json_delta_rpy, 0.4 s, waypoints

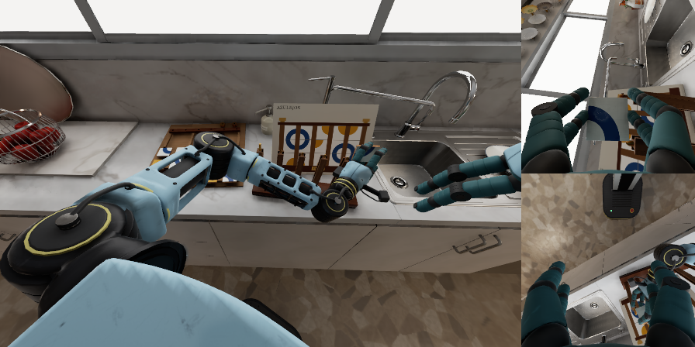R 380 -160 1306, 0 0 -100, 0 100 0, 112, tips 19 -66 131, 19 66 131, -19 66 131, -19 -66 131. L 604 -40 1177, 96 -26 7, 4 -11 -99, 51, tips 18 34 131, 19 -33 131, -19 -35 131, -19 35 131. Base. Head 32 49. Camera 121 40 1531, 56 35 -75, 52 -85 0

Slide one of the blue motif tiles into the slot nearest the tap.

{"right": {"position": {"x": -0.1, "y": 0.4, "z": 0.1}, "index": {"index_x": 0.0, "index_y": -0.1, "index_z": 0.0}, "middle": {"middle_x": 0.0, "middle_y": -0.1, "middle_z": 0.0}}, "left": {"position": {"x": 5.9, "y": 2.5, "z": -4.5}, "rotation": {"roll": 0.3, "pitch": -0.1, "yaw": -0.1}, "thumb": {"thumb_x": 0.0, "thumb_y": 0.1, "thumb_z": 0.0}, "index": {"index_x": 0.0, "index_y": -0.2, "index_z": 0.0}, "middle": {"middle_x": 0.0, "middle_y": 26.1, "middle_z": -6.1}, "ring": {"ring_x": 0.0, "ring_y": -27.0, "ring_z": -7.0}}, "base": {"forward": 0.1, "left": 0.1, "turn_left": 0.0}}
